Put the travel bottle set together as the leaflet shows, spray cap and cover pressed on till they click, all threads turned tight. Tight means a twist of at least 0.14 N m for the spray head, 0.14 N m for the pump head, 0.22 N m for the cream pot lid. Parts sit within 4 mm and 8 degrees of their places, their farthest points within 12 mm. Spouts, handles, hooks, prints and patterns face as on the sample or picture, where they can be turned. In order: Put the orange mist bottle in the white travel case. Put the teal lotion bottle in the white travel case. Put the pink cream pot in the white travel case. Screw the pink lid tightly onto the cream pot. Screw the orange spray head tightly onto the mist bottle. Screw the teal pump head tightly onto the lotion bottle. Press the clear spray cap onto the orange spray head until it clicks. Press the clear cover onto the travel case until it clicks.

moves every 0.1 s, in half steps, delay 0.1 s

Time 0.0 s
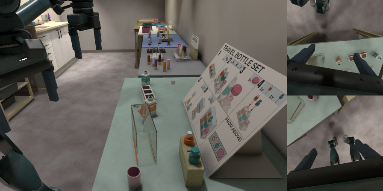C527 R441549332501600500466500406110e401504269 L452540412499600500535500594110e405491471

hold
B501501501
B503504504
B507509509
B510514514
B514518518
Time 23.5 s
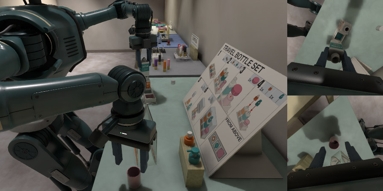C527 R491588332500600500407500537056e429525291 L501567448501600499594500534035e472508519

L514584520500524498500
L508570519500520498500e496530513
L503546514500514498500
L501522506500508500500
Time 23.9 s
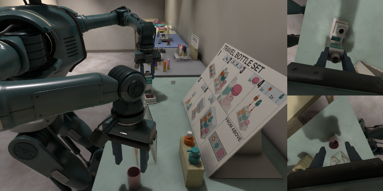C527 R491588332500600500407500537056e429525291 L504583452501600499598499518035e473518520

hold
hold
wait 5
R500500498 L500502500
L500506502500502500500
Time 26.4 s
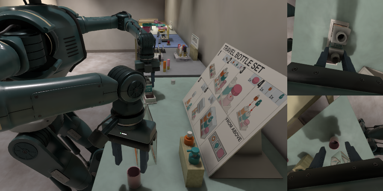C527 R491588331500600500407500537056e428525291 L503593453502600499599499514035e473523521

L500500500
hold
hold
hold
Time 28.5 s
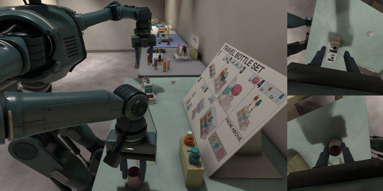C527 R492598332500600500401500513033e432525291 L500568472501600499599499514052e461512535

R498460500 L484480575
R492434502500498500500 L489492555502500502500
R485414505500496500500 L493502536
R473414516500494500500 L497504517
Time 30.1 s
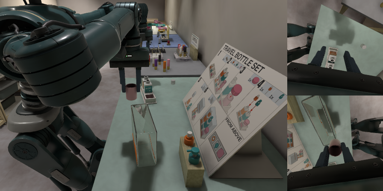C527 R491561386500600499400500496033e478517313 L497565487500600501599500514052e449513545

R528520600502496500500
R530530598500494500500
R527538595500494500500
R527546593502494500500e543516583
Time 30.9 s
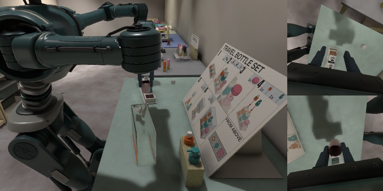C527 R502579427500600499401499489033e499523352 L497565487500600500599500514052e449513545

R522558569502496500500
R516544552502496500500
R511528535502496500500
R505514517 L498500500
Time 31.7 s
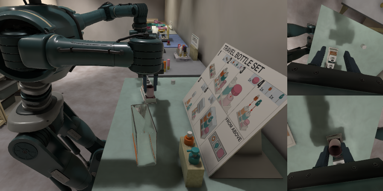C527 R506589439500600500401500486033e501529364 L496565487500600500599500513052e449513545

R500500502
R501500504500500498500
R500502508
R498504509498500498500
R498504509
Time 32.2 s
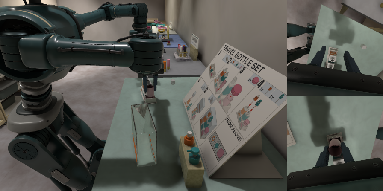C527 R506590441501600499401500486033e501529365 L496565487500600500599500514052e449513545

R501506504
R500510502
R500512500
R500512500
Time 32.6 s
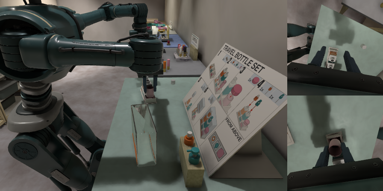C527 R506591441501600499401501486033e501529367 L496565487500600500599500514052e449513545

R500510500
R500510500
R500510500
R500510498
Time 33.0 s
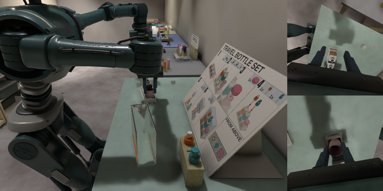C527 R506594441501600499401501486033e501531367 L496565487500600500599500514052e449513545

R500512498
R500512498
R500512500
R500510500
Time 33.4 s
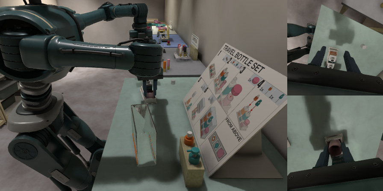C527 R506596441501600499401501486033e501532367 L496565487500600500599500514052e449513545

R500510500
R500500500
hold
hold
hold
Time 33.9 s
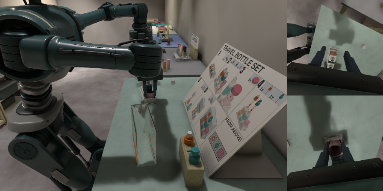C527 R506597441501600499401500486033e501532367 L496565487500600500599500514052e449513545

hold
hold
R500500500500500500514
hold
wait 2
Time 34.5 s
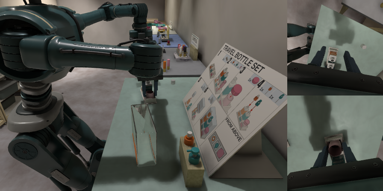C527 R506597441501600499401501486047e501532367 L496565487500600500599500514052e449513545

hold
hold
R500492500
R500474500
R502454498500498500500
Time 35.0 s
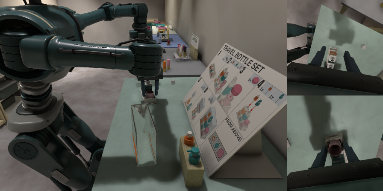C527 R506595441501600499401501486047e501532367 L496565487500600500599500514052e449513545

R507436493500496500500
R514430479500496500514
R522442457500494500500
R526456436500492502500
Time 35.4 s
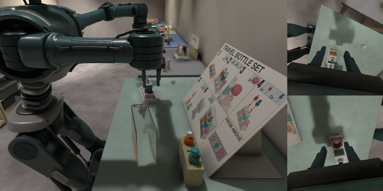C527 R508582438501600499401501483055e501526364 L496565488500600500599500514052e449513545

R524466416500490502500
R521472400500490500500
R514476395500492500500
R507478394500494500500
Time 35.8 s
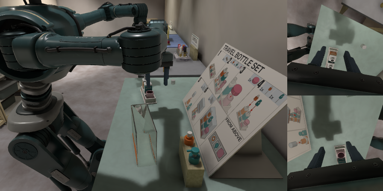C527 R513575419501600500403501476061e498522348 L496565487500600500599500514052e449513545

R504478395498494500500
R502480396498494500500
R499480394500494502500
R497478394500494502500
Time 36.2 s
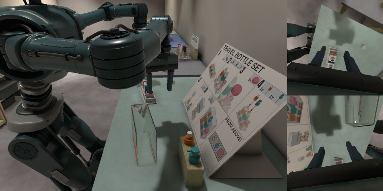C527 R513570393501600500404501471061e486521323 L496565488500600500599500514052e449513545

R497478394e436488425
R499480394498496500500e433490432
R499482394498494500500
R501484394500494500500
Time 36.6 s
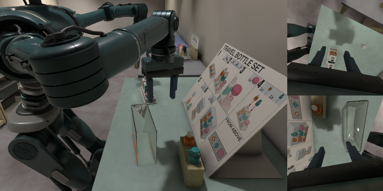C527 R513565370501600500405500467061e472520307 L496565487500600500599500514052e449513545

R505484393500494500500
R511488394
R518494394498494500500
R524500397498494502500
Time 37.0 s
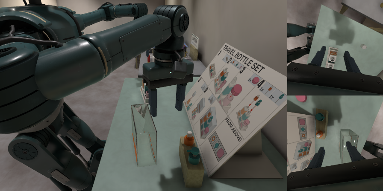C527 R515563349501600500407501464061e461521300 L496565487500600500599500514052e449513545

R536508403500494502500
R551518410500492500500
R564530424498492500500
R576542442498492500500e539498521
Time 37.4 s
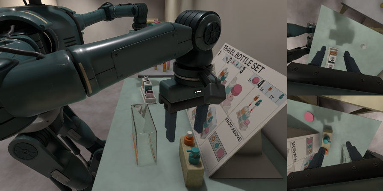C527 R524565329500600500409500459061e456522297 L496565487500600500599500514052e449513545

R584552459500492498500
R584560471500494498500
R582570482500494500500
R577574489500494498500
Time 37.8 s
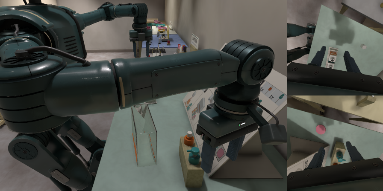C527 R541577320499600500411500455061e466523303 L496565487500600500599500514052e449513545

R567578491498494498500
R551572492
R532558496500496498500
R516538497
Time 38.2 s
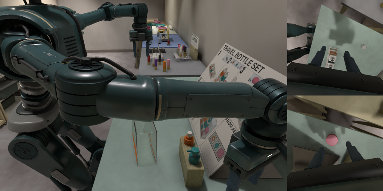C527 R554593317499600500413500451061e480530315 L497565487500600500599500514052e449513545

R508518498
hold
hold
hold
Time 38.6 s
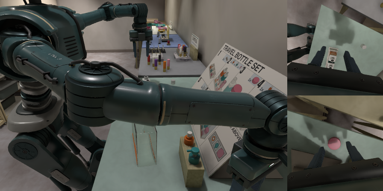C527 R555596317500600500413500451061e480531316 L496565487500600500599500514052e449513545

R503514504
R503528505500502500500
R503532504
R500528502
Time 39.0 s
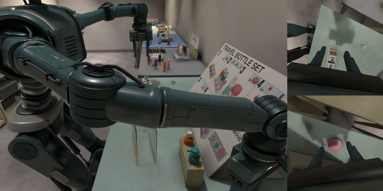C527 R556600317500600500412500452061e481533317 L497565487500600500599500514052e449513545

R500516500
hold
hold
R500500500500500500473
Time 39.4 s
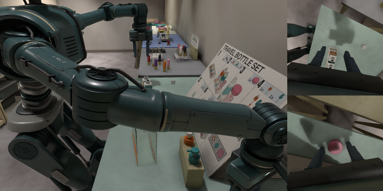C527 R556602317500600500412500452061e482534317 L496565487500600500599500514052e449513545

hold
hold
hold
hold
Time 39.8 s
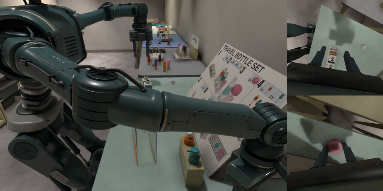C527 R556602317500600500412500452041e482534317 L496565487500600500599500514052e449513545

hold
R500500500500500500492
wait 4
R498480500500498500500
R494458499500494500500
R478438494500484500500
R460426492500474500500
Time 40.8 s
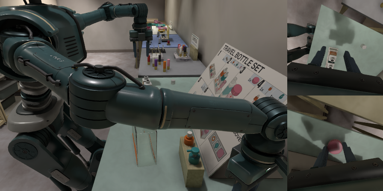C527 R555596317500600500414500449041e479530314 L496565488500600500599500514052e449513545

R441422489500470502500
R427426490500468502500
R419432494500466502500
R414436501502464502500
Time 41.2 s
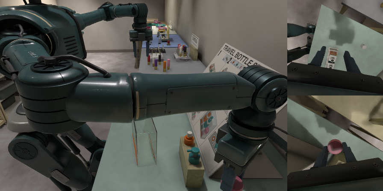C527 R541580315501600499428500430041e464525302 L496565487500600500599500514052e449513545

R415438513502462502500
R416442527500460502500
R420450547500458502500
R427460562500458502500
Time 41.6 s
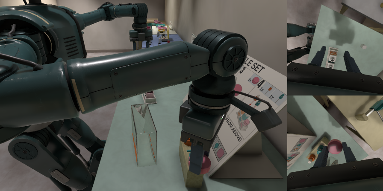C527 R523567319501600499451500413041e450523295 L496565487500600500599500514052e449513545

R438470580500456502500
R451480593503456504500
R465490601503458504500
R472496606500460502500e540490516
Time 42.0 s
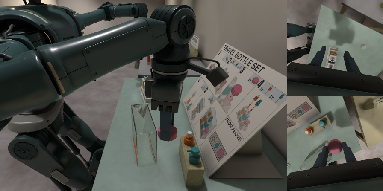C527 R511562334500600499477499403041e449523295 L496565487500600500599500514052e449513545

R480502606500464502500e552484524
R485506607502466502500e561488531
R491510608502466500500
R493512607502466500500
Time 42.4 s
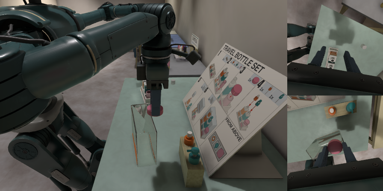C527 R506562357499600499506499400041e460520300 L496565487500600500599500514052e449513545

R497516607502468500500
R499516606502468500500
R500518604500468502500e573496571
R501520606500468502500e571496580
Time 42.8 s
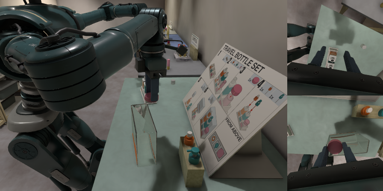C527 R505565380500600499530500405041e476520311 L496565487500600500599500514052e449513545

R502524604502468500500e561502580
R502526604502468500500
R504526603502468500500
R504528603502466500500
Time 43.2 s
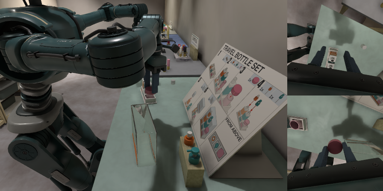C527 R505570403499600499552500415041e491520329 L496565487500600500599500514052e449514545

R504534601502466500500
R504536599502466500500
R502538593500466500500
R502538583500466498500
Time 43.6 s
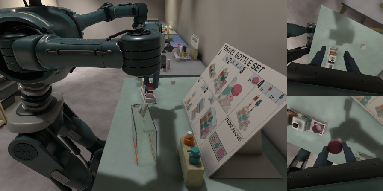C527 R506577425499600500572501431041e499524350 L497565487500600500599500514052e449514545

R498532564502470500500
R498524539502478500500
R498514519
hold
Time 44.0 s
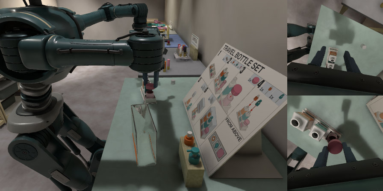C527 R506584440499600499586500449041e501528365 L496565487500600500599500514052e449514545

R500500500500500500500
hold
hold
R500504502
R500508502
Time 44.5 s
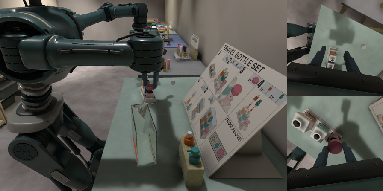C527 R506584440500600499586500449041e501528365 L496565487500600500599500514052e449514545

R498512502
R499512504
R499510504
R498510502502500500500
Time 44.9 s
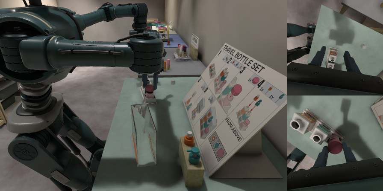C527 R506587441499600499586500449041e501529366 L496565487500600500599500514052e449514545

R500512502
R500512502
R500512502
R500512500
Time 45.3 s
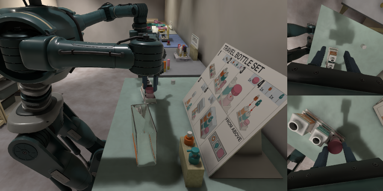C527 R506590441500600500586500449041e501531366 L496565488500600500599500514052e449514545

R500510500
R500510500
R498510500
R500512500
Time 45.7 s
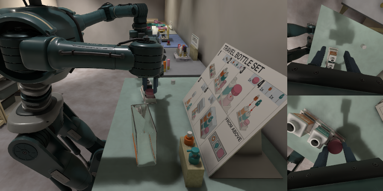C527 R506592441500600500586500449041e501532366 L496565487500600500599500514052e449514545

R500500500
hold
hold
hold
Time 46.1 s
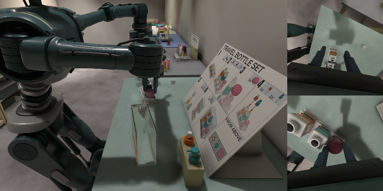C527 R506592441500600500586500449041e501532366 L496565487500600500599500514052e449514545

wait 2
R500502500
R500510500
R500520500500502500500
R500524498500524500500
R500524498498550502500
R500526498498572502500
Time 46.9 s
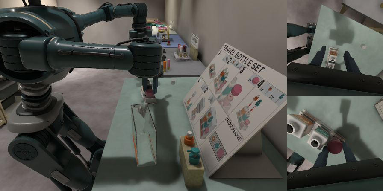C527 R506592441501600500579499439041e501532366 L496565487500600500599500514052e449513545

R500526498500586502500
R500524498500594502500
R500524498500594502500
R500526498500594502500
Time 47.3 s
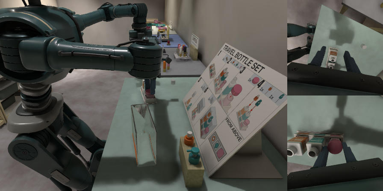C527 R506592441500600500528500404041e501533366 L496565487500600500599500514052e449514545

R500526498500594502500
R500526498500594500500
R499524496500594500500
R499524496500594500500
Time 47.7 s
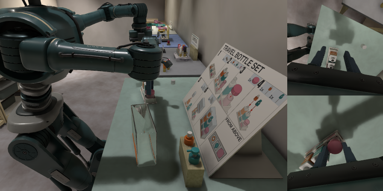C527 R506592442500600500468500405041e500534366 L496565487500600500599500514052e449514545

R499526496498594500500
R499526496498594500500
R499526496498594500500
R499524496498594500500
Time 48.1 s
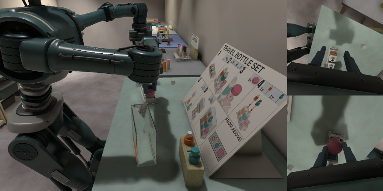C527 R506592442500600501411500455041e500537366 L496565487500600500599500514052e449514545

R499526496498594500500
R499526496498594500500
R499526496498596500500
R499526496496594501500
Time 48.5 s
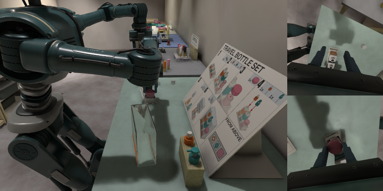C527 R506592442500600501401500514041e500538366 L496565487500600500599500514052e449514545

R499526496496594501500
R499526496496594501500
R499526496496594501500
R499526496496594501500
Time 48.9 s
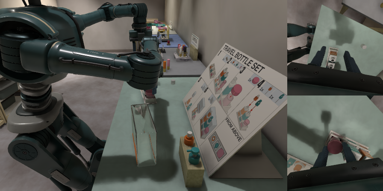C527 R506592442500600501439499579041e499541366 L496565487500600500599500514052e449514545

R499526496496594501500
R499526496496594501500
R497526496496596501500
R497526496496594503500
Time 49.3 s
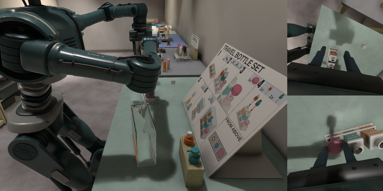C527 R506592442501600502496498600041e499543366 L496565487500600500599500514052e449514545

R497526496496594503500
R497526496496594503500
R497526496496594503500
R497526496496592503500
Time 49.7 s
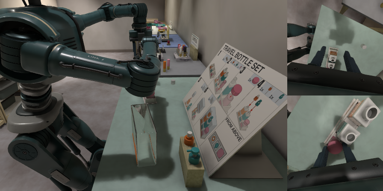C527 R506592442501600501561498580041e498545366 L496565487500600500599500514052e449514545

R497526496496582503500
R497528496497564505500
R497526496497536505500
R497526496496514503500
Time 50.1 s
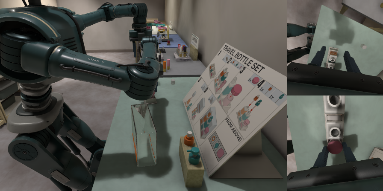C527 R506592442501600501594499533041e498548367 L496565487500600500599500514052e449514545

hold
hold
R499518496 L505516495492500500516
R499510496499500504510 L506534491481500498500
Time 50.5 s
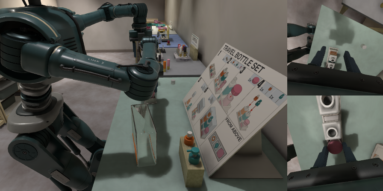C527 R506592442501600501596498527041e498548367 L496565487500600500599500513052e448514546

R499508496499500504508 L507548484464500495500
R498498500 L508554480452500493500
R498474500498494500500 L508558478441498491500
R500456500498482502500 L508558478437498492500
